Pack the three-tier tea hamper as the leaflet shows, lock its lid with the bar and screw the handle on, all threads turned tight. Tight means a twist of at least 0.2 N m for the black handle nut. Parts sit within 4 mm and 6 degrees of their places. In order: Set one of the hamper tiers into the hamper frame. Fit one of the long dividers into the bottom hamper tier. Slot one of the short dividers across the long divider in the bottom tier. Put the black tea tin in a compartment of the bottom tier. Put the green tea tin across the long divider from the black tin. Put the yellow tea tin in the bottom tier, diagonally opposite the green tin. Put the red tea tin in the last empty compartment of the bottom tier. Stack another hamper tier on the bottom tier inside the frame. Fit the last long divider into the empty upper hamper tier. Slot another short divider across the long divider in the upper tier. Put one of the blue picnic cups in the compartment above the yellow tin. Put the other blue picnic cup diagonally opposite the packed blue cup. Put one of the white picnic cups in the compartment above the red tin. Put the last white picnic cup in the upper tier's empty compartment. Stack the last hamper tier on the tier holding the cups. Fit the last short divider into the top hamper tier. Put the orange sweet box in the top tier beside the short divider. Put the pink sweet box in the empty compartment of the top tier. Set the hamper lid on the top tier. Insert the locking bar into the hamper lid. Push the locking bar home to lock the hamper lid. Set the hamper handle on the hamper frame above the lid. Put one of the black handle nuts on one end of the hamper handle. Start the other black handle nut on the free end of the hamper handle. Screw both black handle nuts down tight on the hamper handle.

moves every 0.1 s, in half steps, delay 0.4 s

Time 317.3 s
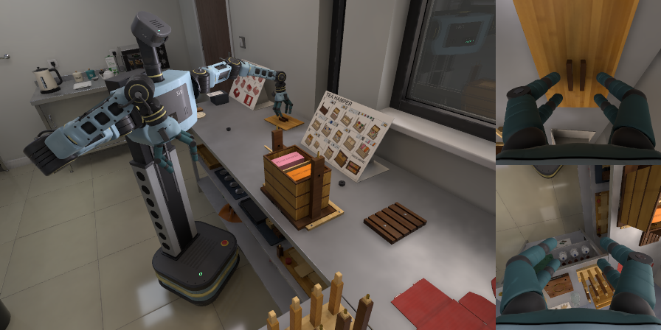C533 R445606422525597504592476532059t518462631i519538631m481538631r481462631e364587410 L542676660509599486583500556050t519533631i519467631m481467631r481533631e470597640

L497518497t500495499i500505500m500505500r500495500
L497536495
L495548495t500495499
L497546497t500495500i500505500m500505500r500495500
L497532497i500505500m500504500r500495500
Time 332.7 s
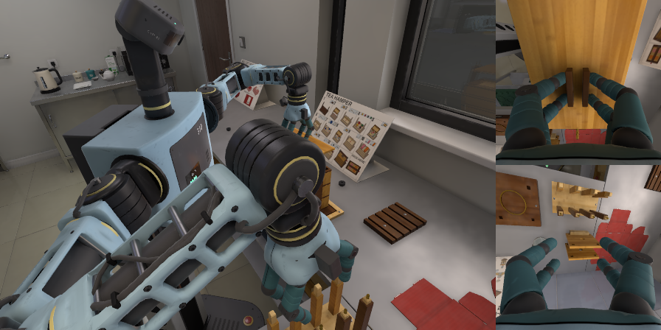C533 R518591310522597511578476557059t518462631i519538631m481538631r481462631e444572275 L535623468501600499588500547025t519520630i519478631m481479630r481520631e484578524

L509504504500500502500m500533483
R511500507 L511504505500500502500t500490495
L509504504i500516491
Lm500534482
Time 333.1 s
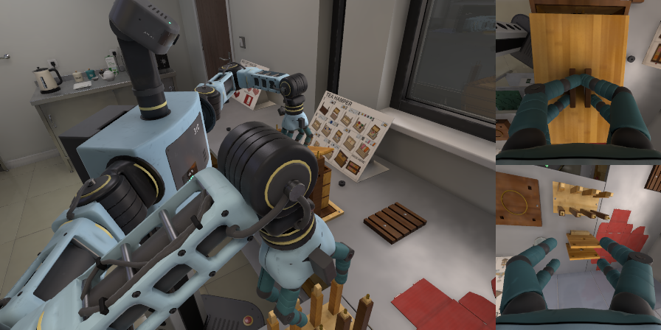C533 R517591309523597511578475557059t518462631i519538631m481538631r481462631e444572275 L533628468504600499589497546000t519507625i519497623m481482628r481523629e481579525

Li500517490
hold
L503504503i500516490
L501502502t500491495
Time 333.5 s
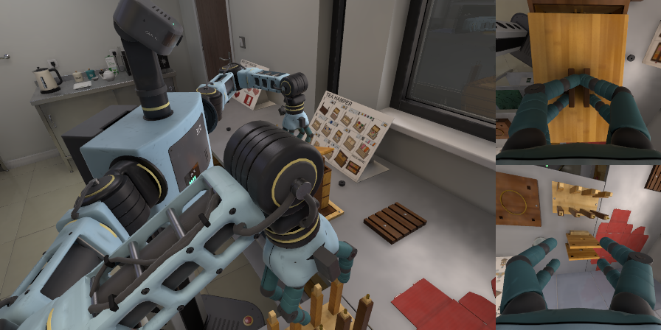C533 R518591309523597511578475557059t518462631i519538631m481538631r481462631e444573275 L534628468504600498589498546000t519506625i519496624m481481629r481522630e480579525

L501500502t500492495i500515490
L500500502m500536481
L498498501t500493495i500514490
Lt500492495
L495498505
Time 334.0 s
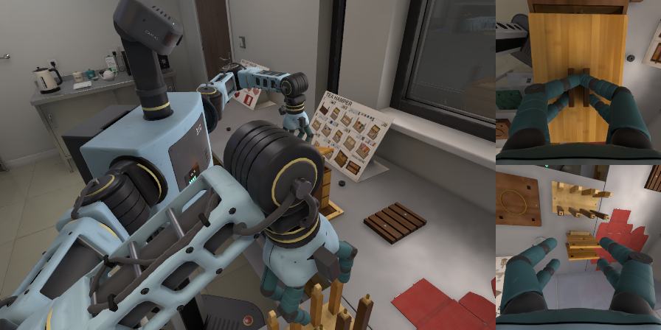C533 R518591309523597511578475557059t518462631i519538631m481538631r481462631e444572275 L534628468504600498589498546000t519506625i519496624m481480629r481521630e481579525

L494498509502498500500t500491495i500514491
L493502511506500501500t500490495
L493506511511500505500
L495514505517500508500
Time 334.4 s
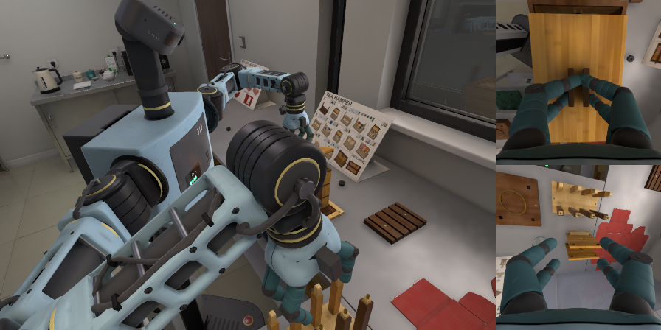C533 R518591309522597511579476557059t518462631i519538631m481538631r481462631e444572275 L534628468503600498589498546000t519507625i519497623m481480629r481521630e481579525

L497520503522500511500i500515491
L499526498525500514500t500489495
L499526498527500515500
L499526498528500513500m500536480r500461478
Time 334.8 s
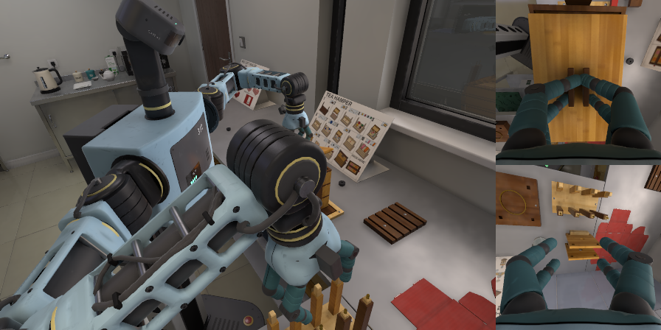C533 R518591310522597511579476557059t518462631i519538631m481538631r481462631e444572275 L534628470502600501589498546000t519507625i519497623m481480630r481521630e481579525

L496524499526500512500
L494522501522500511500
L494520501518502509500
L493516502515502508500
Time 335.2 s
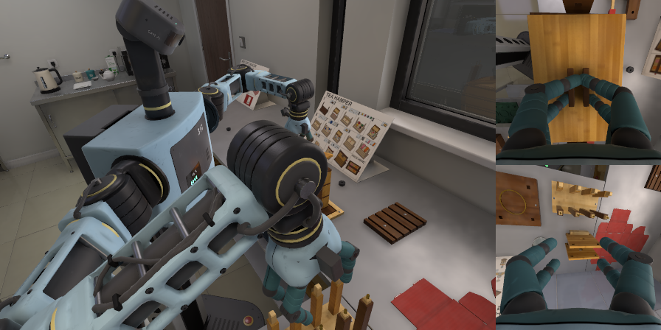C533 R519591309522597511579476557059t518462631i519538631m481538631r481462631e444572275 L534632470495599513589498546000t519507625i519497623m481480630r481522630e489580523

L496514501511502505500i500516491
L500510500509500504500
L500510500
R500500502 Li500516490
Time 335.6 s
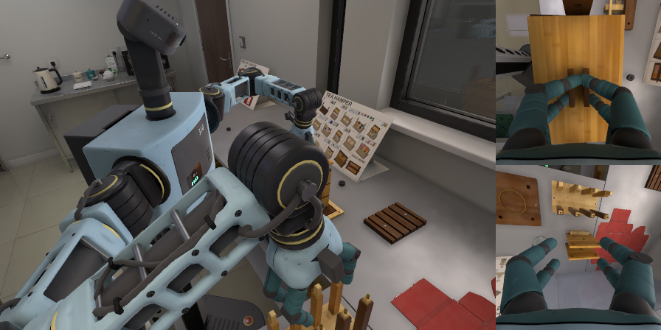C533 R519592309522597511579476557059t518462631i519538631m481538631r481462631e443572275 L534635469489596525589498546000t519507625i519497623m481480630r481522631e497583519

L498504501
hold
hold
hold
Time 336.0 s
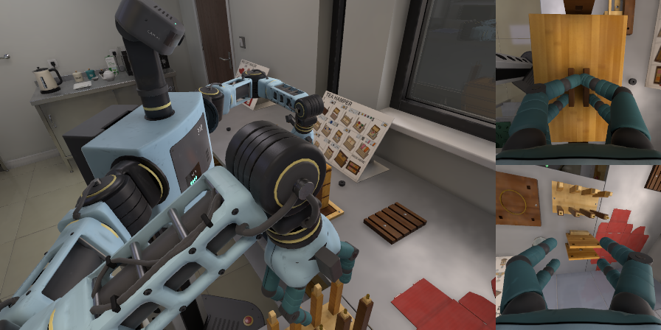C533 R518591309522597511579475557059t518462631i519538631m481538631r481462631e444572275 L534638469487594531589498545000t519507626i519497624m481480630r481521631e500584517

L500502502i500515491r500461479
L500500502t499496499i500507497m500527488r500470487
Lt499508503i500491504m500510497r500488496
Lt500515505i500481507m500498501r500501500
Lt500516505i500481506m500497501r500501500
L500502502500500500500t500519506i500481506m500497501
Lt500516504i500482504
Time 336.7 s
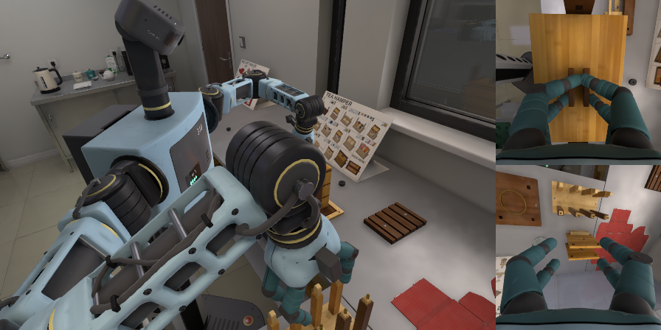C533 R518591309522597511578475557059t518462631i519538631m481538631r481462631e444572275 L534638469486594531589498545000t519507626i519497624m481480630r481522631e500584517

Lt500507501i500482504m500499500r500499500
Lt500499500i500481505
L496504501t500496499i500479505
L496498501i500478506
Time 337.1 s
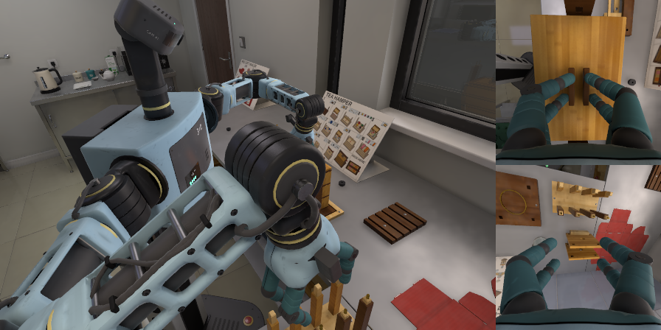C533 R518591309523597511578475557059t518462631i519538631m481538631r481462631e444572275 L534637469487594532589497546016t519520630i519487628m481477631r481524631e501584516

L496490501t500498500i500476506m500501500
L495474503491500496500i500492502
L497458503482500491500i500506499m500501500
L495446503470500487500i500511498
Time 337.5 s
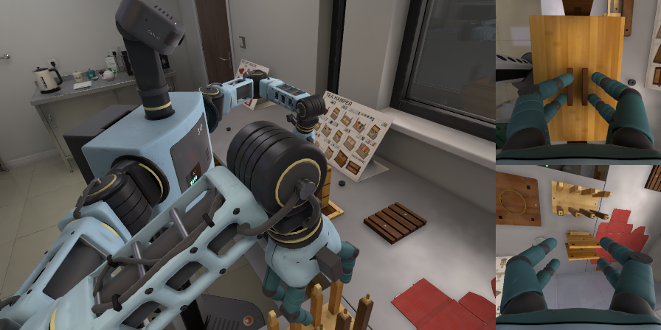C533 R518591309522597511579476557059t518462631i519538631m481538631r481462631e444572275 L534637469486594532589498546024t519525631i519485628m481475631r481523631e501584516

L495440503465500483500i500510498
L495438503460500480500
L498442508457504481500
L505464522466524488500
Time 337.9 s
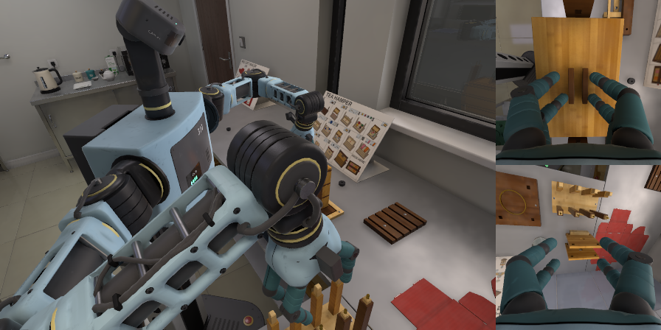C533 R518591309522597511579476557059t518462631i519538631m481538631r481462631e444572275 L534634469487595528589498545040t519523631i519467633m481476631r481523631e499583518

L513490538479550495500
L523516559492582498500
L529530575498606500500
L535536587500622500500
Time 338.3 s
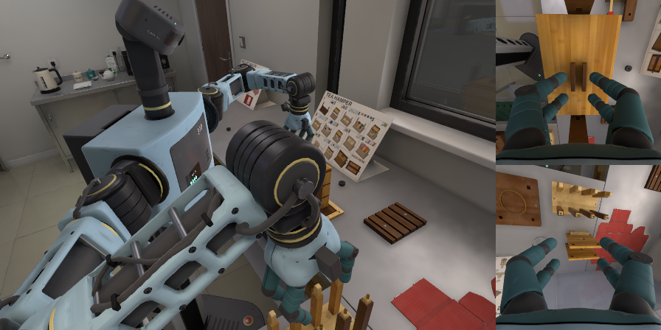C533 R518591309522597511578475557059t518462631i519538631m481538631r481462631e444572275 L534625469497600509589499546031t519523631i519476631m481476631r481523631e487579523

L533540592500630500500
L535540595500632498500
L535540595500634498500
L535540595500634498500
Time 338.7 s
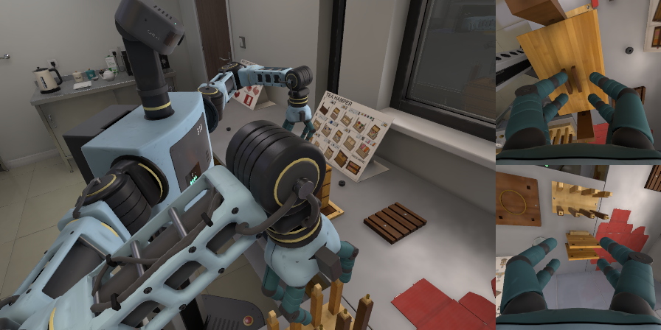C533 R518591309522597511579475557059t518462631i519538631m481538631r481462631e444572275 L537625476500600500599500513030t519523631i519477631m481476631r481523631e479578526

L535540593502634499500
L535540593502634499500
L533540592503634497500
Re502500499 L522542588500634498500e502510500
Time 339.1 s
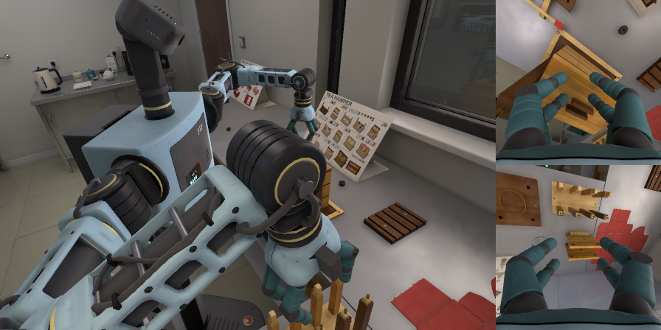C533 R518591309522597511578475557059t518462631i519538631m481538631r481462631e444572275 L543631490499600499584500446030t519523631i519477631m481476631r481523631e475577526

L507542580500634498500
L485542570500634498500
L463546559502634499500
L441560549502630499500
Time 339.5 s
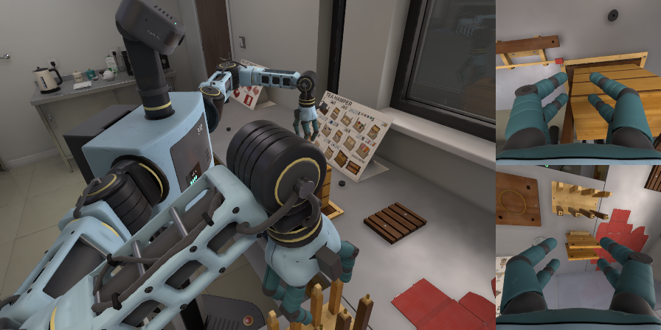C533 R518591309522597511578475557059t518462631i519538631m481538631r481462631e444572275 L549638504499600500529500404030t519523631i519477631m481476631r481523631e476577526

L429580538500622498500
L436614528500598500500
L452638519500570500500
L470640511500542500500
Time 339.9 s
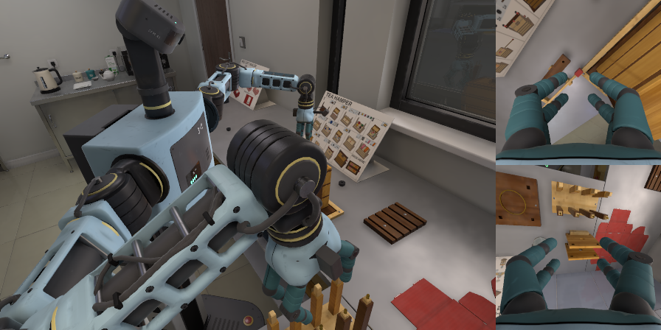C533 R518591310522597511578476557059t518462631i519538631m481538631r481462631e444572275 L549645516500600500459499409030t519523631i519477631m481476631r481523631e474578527

L485620504
L491580502
hold
L496514499
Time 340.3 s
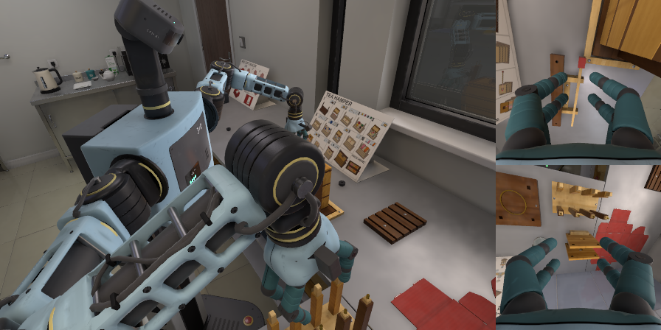C533 R518591309523597511578475557059t518462631i519538631m481538631r481462631e444572275 L539660521500600500416500446030t519523631i519477631m481476631r481523631e469576527

hold
hold
hold
hold
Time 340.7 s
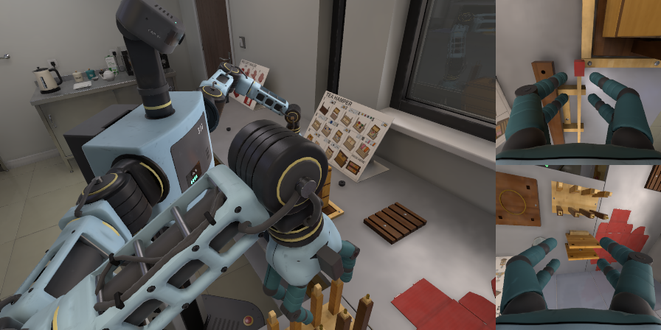C533 R519591310522597511579476557059t518462631i519538631m481538631r481462631e444572275 L538676522500600500411500454030t519523631i519477631m481476631r481523631e474578527

hold
L499518498
L499538496500498500500
L499550494
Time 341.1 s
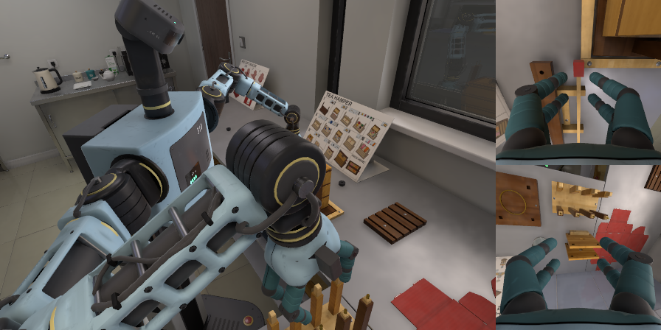C533 R518591310522597511578476557059t518462631i519538631m481538631r481462631e444572275 L538676522500600500412500453030t519523631i519477631m481476631r481523631e474579527

L499550496
L499534498
hold
hold
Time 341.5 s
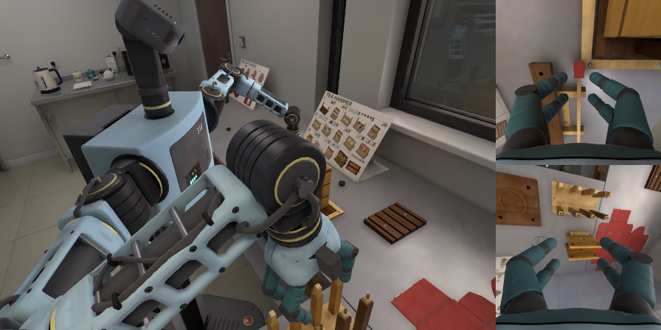C533 R518591310522597511578476557059t518462631i519538631m481538631r481462631e444572275 L538678522500600500412500453030t519523631i519477631m481476631r481523631e475579526

hold
hold
hold
L498500500t500494500i500505500m500505500r500495500
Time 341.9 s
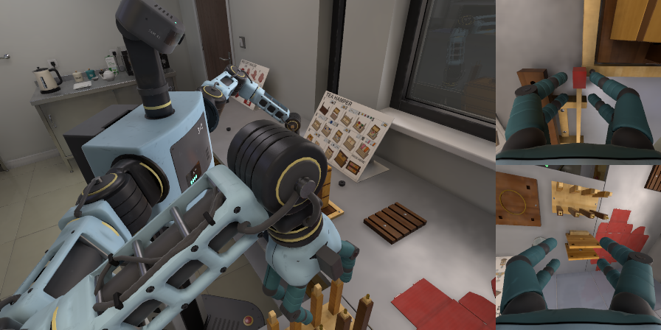C533 R518591310522597511579476557059t518462631i519538631m481538631r481462631e444572275 L538684522500600500412500453030t519523631i519477631m481476631r481523631e479581526

hold
Lt500494500i500505500m500505500r500495500
L498500500t500494500i500505500m500505500r500495500
Lt500494500i500505500m500505500r500495500
Lt500494500i500505500m500505500r500495500
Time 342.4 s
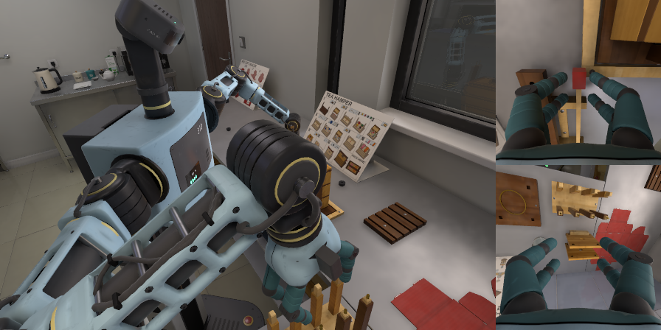C533 R518591310522597511579476557059t518462631i519538631m481538631r481462631e444572275 L538685522500600500412500453028t519522631i519478631m481477631r481523631e479581526

Lt500499500i500500499m500505500r500495500
Lt500500499i500500499m500505500r500495500
Lm500505500r500495500
Lm500505500r500495500
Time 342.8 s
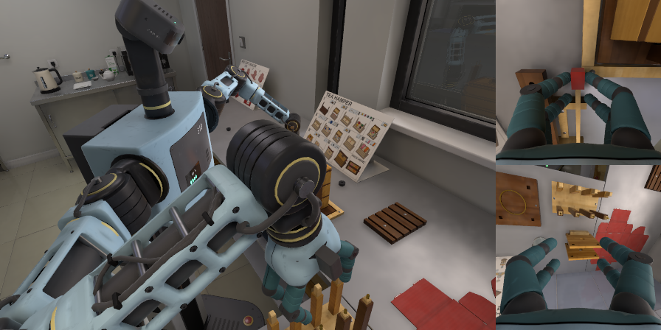C533 R518591310522597511579476557059t518462631i519538631m481538631r481462631e444572275 L538685522500600500412500453016t519515632i519483631m481483631r481516631e479581526

Lm500501500r500495500
Lt500495498i500507498m500507497r500494497
Lt500490496i500514495m500514493r500487493
Lt500486494i500520491m500521489r500482489
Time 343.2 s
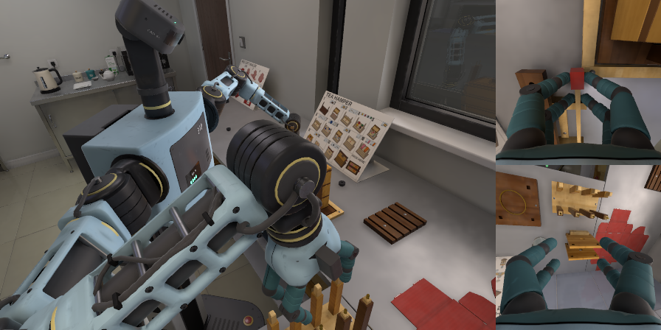C533 R518591310522597511579476557059t518462631i519538631m481538631r481462631e444572275 L538685522500600500412500453016t519515631i519482631m481488631r481511631e479581526

Lt500488495i500519492m500520490r500482490
L498494500r500483491
L498472500
L498440500
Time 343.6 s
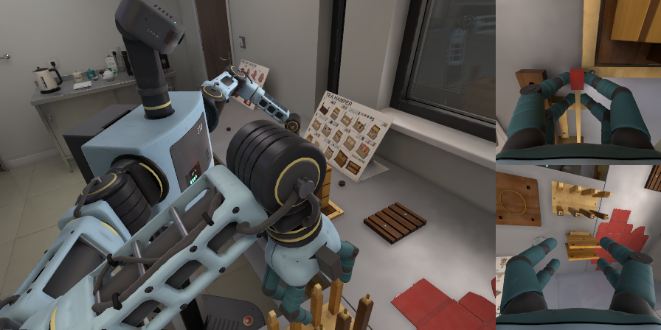C533 R518591310522597511579476557059t518462631i519538631m481538631r481462631e444572275 L538685522500600500412500453013t519513630i519484631m481490631r481509631e479581526

L499396498e448478510
L496360499e432474508
L498334500e431478506
L496322499
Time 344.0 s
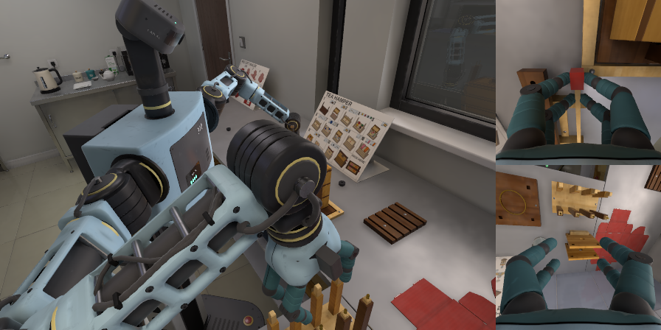C533 R518591310522597511579476557059t518462631i519538631m481538631r481462631e444572275 L538682521500600500412500453012t519513630i519484630m481490631r481509630e477580526

L496316499
L496316499
L499314498
L500316492e500500500
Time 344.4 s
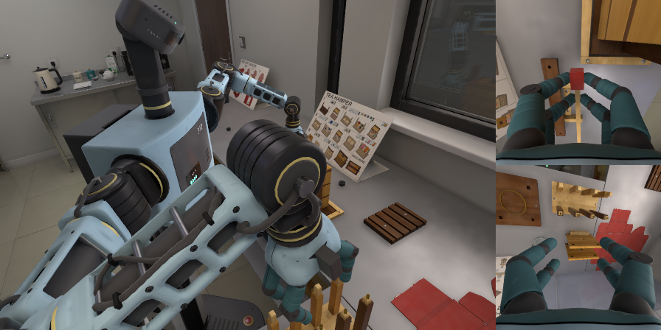C533 R518591310522597511579476557059t518462631i519538631m481538631r481462631e444572275 L538663521501600500412501453012t519513630i519484630m481490631r481509630e469577527

L506326468e520506501
L515344440
L529384398
L539424363
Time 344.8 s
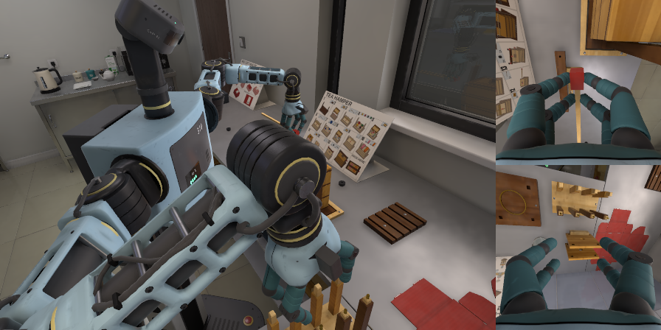C533 R518591310522597511579476557059t518462631i519538631m481538631r481462631e444572275 L538634521501600500412501453012t519513630i519484630m481490631r481509630e462574527

L547462339
L550482327
L551494323
L551498323
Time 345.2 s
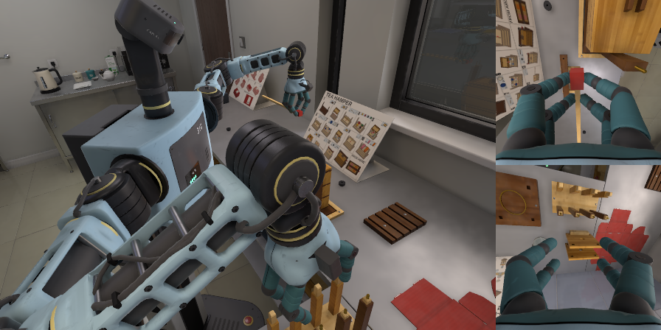C533 R518591310522597511579476557059t518462631i519538631m481538631r481462631e444572275 L541612512501600500412501453012t519513630i519484630m481490631r481509630e466575527

L550500321e641518435
L550498321e641514421
L550498321e634504407
Re500500500 L552500321e624488394
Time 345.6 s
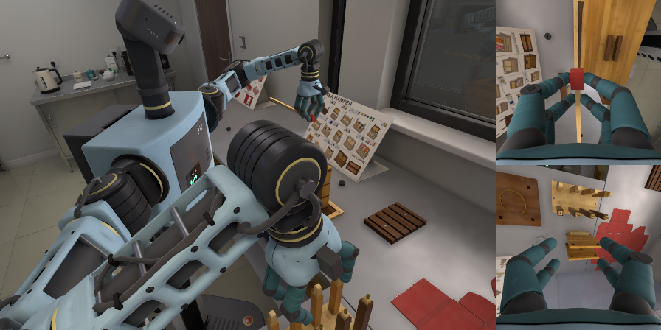C533 R518591309522597511579476557059t518462631i519538631m481538631r481462631e444572275 L549609486500600501412500453012t519513630i519484630m481490631r481509630e484577524

L552500319499502498500e613472383
L552500319e600458374
L552498321e589456363
L551498323e576464354
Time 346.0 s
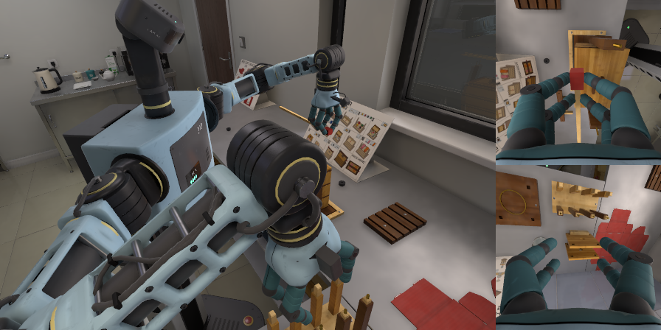C533 R518591309522597511579476557059t518462631i519538631m481538631r481462631e444572275 L557609459499600501412500453012t519513630i519484630m481490631r481509630e506580513

L551498323e566470339
L551498323
L551502323
L551510325
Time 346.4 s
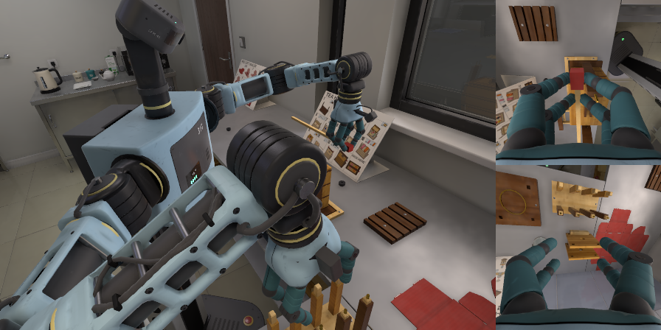C533 R518591309522597511579476557059t518462631i519538631m481538631r481462631e444572275 L565609431499600501412499453012t519513630i519484630m481490631r481509630e522575494

L545542340
L540578361
L527620404
L516646444
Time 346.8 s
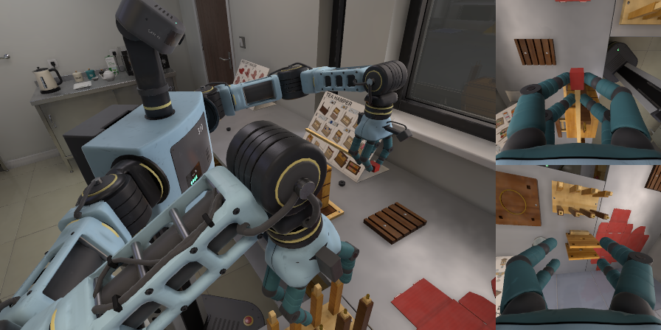C533 R518591309522597511579476557059t518462631i519538631m481538631r481462631e444572275 L573609404498600501412499453012t519513630i519484630m481490631r481509630e531571469

L508644477
L503626495
L500584500
hold
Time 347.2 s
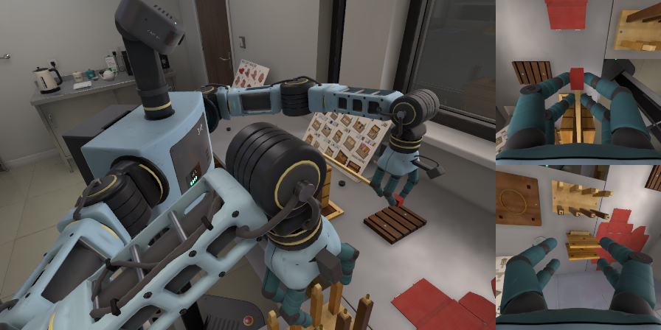C533 R518592309522597511579475557059t518462631i519538631m481538631r481462631e444572275 L579621383498600501412499453012t519513630i519484630m481490631r481509630e530573442

hold
hold
L497500503500500500500
hold
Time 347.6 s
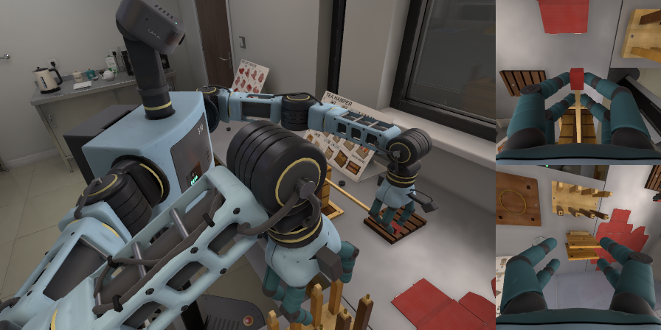C533 R518591309522597511578476557059t518462631i519538631m481538631r481462631e444572275 L580639381500600500412500453012t519513630i519484630m481490631r481509630e530582439

Lt500490496m500520489
hold
hold
hold
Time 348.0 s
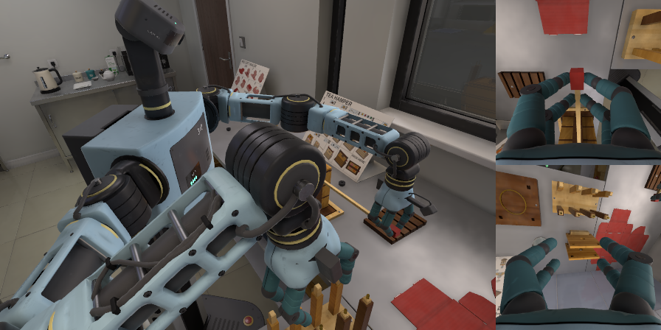C533 R518591309522597511579475557059t518462631i519538631m481538631r481462631e444572275 L580640381500600500412500453012t519513630i519484630m481490631r481509630e530583439

L497498505
L496498507
hold
hold
hold
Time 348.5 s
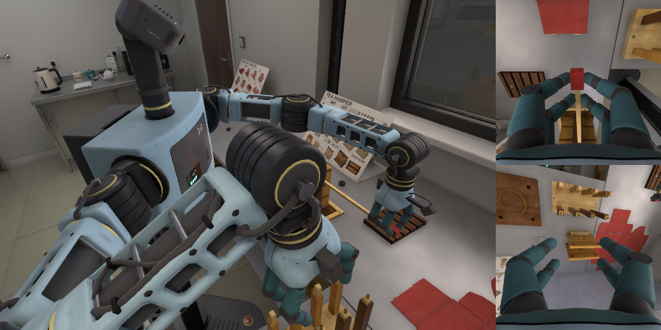C533 R518591309522597511579475557059t518462631i519538631m481538631r481462631e444572275 L580640381500600500412500453012t519513630i519484630m481490631r481509630e529583439

hold
L495498505500504500500
L492496506500508498500
L492496508500508498500
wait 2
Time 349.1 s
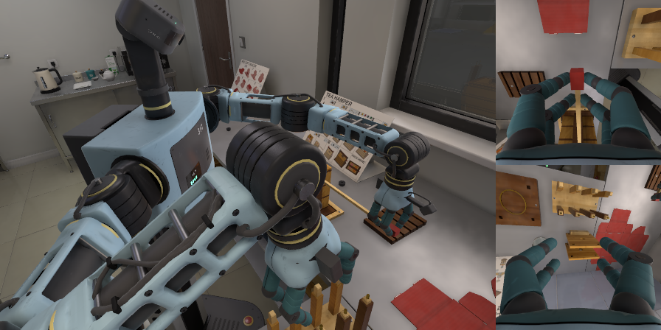C533 R518591309522597511578475557059t518462631i519538631m481538631r481462631e444572275 L580640381500600500412500453012t519513630i519484630m481490631r481509630e530583440

hold
hold
L495500505
L494500509
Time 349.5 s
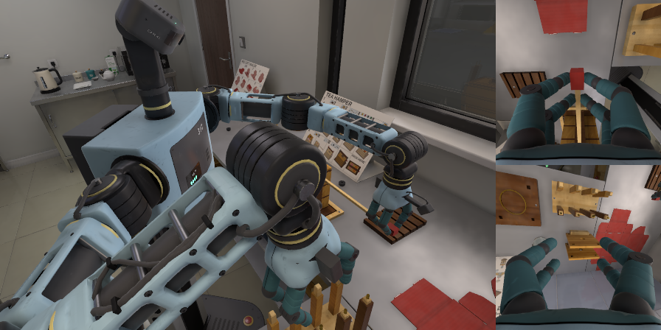C533 R518591309522597511578475557059t518462631i519538631m481538631r481462631e444572275 L579640382501600501410501457012t519513630i519484630m481490631r481509630e530583442

L490500516
L488500524
hold
L492498515
hold
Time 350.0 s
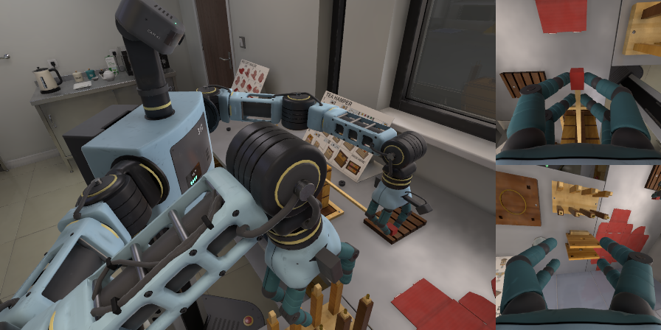C533 R518591309522597511579475557059t518462631i519538631m481538631r481462631e444572275 L579640382501600501410501457012t519513630i519484630m481490631r481509630e530583442

hold
hold
hold
L487498521
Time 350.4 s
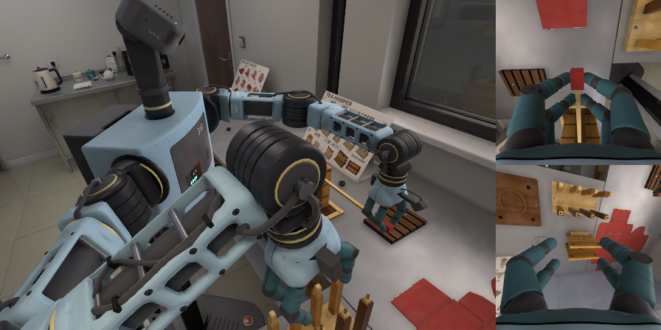C533 R518591309522597511578475557059t518462631i519538631m481538631r481462631e444572275 L578640385501600501410501457012t519513630i519484630m481490631r481509630e531583446

L476498541
L463498567
L455498586500502500500
L448500596
L445500600
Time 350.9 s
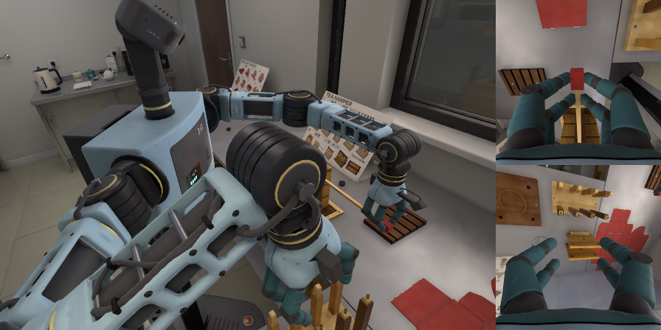C533 R518592309522597511578475557059t518462631i519538631m481538631r481462631e444572275 L577640387501600501410501457012t519513630i519484630m481490631r481509630e532583450

L445500600
L447498600
L447498600
L447498600
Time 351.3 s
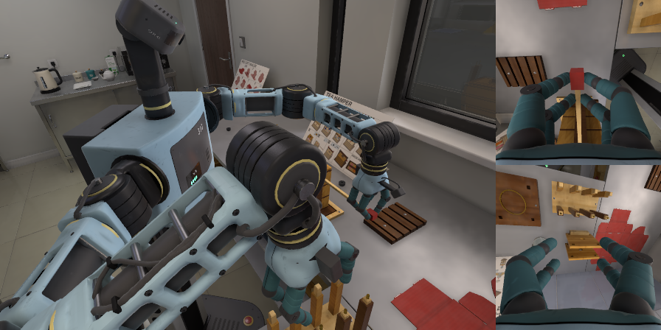C533 R518591309522597511578475557059t518462631i519538631m481538631r481462631e444572275 L571640398502600500410502457012t519513630i519484630m481491630r481509630e532584463

L447498600
L447500600
L448500595
L455500586
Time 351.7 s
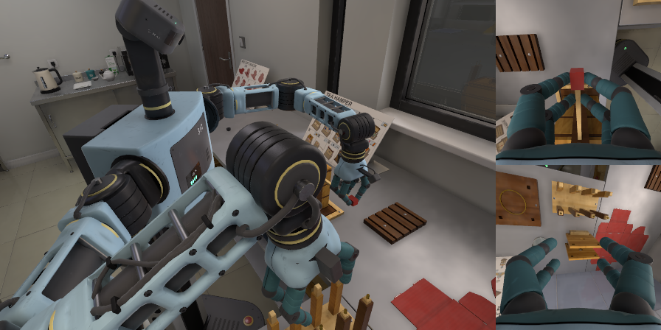C533 R518591309522597511578475557059t518462631i519538631m481538631r481462631e444573275 L563640413502600500409502458012t519513630i519484630m481491630r481509630e529584480

L467498562
hold
hold
hold
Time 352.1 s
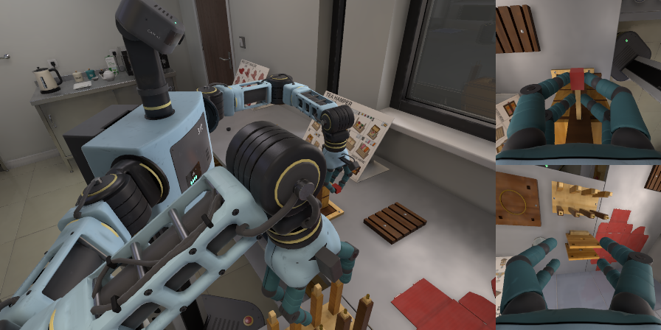C533 R518591309522597511578475557059t518462631i519538631m481538631r481462631e444573275 L555640428502600500409502458012t519513630i519484630m481491630r481509630e522584495

hold
hold
Lt500493498i500514494m500514493r500486494
L497500503t500498499i500505498m500505498r500495498
